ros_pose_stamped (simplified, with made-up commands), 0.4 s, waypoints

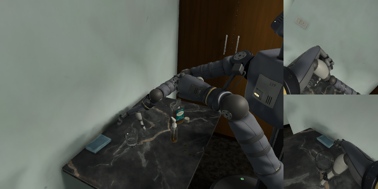R 685 -260 857, 27 28 -92, 84 -53 8, 96, tips 15 -28 114, 21 121 115, 4 121 116, -13 121 113, -28 115 94. L 522 22 1252, -18 -98 -12, -93 21 -30, 0, tips 21 -44 80, 17 -48 125, 6 -44 75, -10 -40 66, -22 -39 60. Camera 819 651 1542, -19 -86 -47, -97 24 -5
right_pose: {position: {x: 0.6850, y: -0.2602, z: 0.8568}, orientation: {x: -0.853, y: -0.481, z: -0.191, w: 0.058}}
right_gripper: {position: 0.0960}
right_thumb: {thumb_x: 0.0153, thumb_y: -0.0284, thumb_z: 0.1140}
right_index: {index_x: 0.0210, index_y: 0.1208, index_z: 0.1151}
right_middle: {middle_x: 0.0039, middle_y: 0.1214, middle_z: 0.1163}
right_ring: {ring_x: -0.0127, ring_y: 0.1212, ring_z: 0.1127}
right_little: {little_x: -0.0283, little_y: 0.1154, little_z: 0.0938}
left_pose: {position: {x: 0.5224, y: 0.0218, z: 1.2515}, orientation: {x: 0.383, y: -0.643, z: 0.497, w: 0.440}}
left_gripper: {position: 0.0000}
left_thumb: {thumb_x: 0.0208, thumb_y: -0.0442, thumb_z: 0.0803}
left_index: {index_x: 0.0172, index_y: -0.0478, index_z: 0.1245}
left_middle: {middle_x: 0.0061, middle_y: -0.0437, middle_z: 0.0748}
left_ring: {ring_x: -0.0101, ring_y: -0.0402, ring_z: 0.0662}
left_little: {little_x: -0.0222, little_y: -0.0385, little_z: 0.0598}

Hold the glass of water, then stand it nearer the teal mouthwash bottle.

right_pose: {position: {x: 0.6930, y: -0.2479, z: 0.8161}, orientation: {x: -0.854, y: -0.481, z: -0.192, w: 0.058}}
right_thumb: {thumb_x: 0.0154, thumb_y: -0.0196, thumb_z: 0.1188}
right_index: {index_x: 0.0210, index_y: 0.1087, index_z: 0.1221}
right_middle: {middle_x: 0.0039, middle_y: 0.1103, middle_z: 0.1233}
right_ring: {ring_x: -0.0126, ring_y: 0.1099, ring_z: 0.1197}
right_little: {little_x: -0.0280, little_y: 0.1070, little_z: 0.1005}
left_pose: {position: {x: 0.5226, y: 0.0219, z: 1.2514}, orientation: {x: 0.383, y: -0.643, z: 0.497, w: 0.440}}
left_thumb: {thumb_x: 0.0208, thumb_y: -0.0441, thumb_z: 0.0802}
left_index: {index_x: 0.0168, index_y: -0.0476, index_z: 0.1247}
left_middle: {middle_x: 0.0063, middle_y: -0.0437, middle_z: 0.0753}
left_ring: {ring_x: -0.0101, ring_y: -0.0401, ring_z: 0.0666}
left_little: {little_x: -0.0220, little_y: -0.0383, little_z: 0.0604}
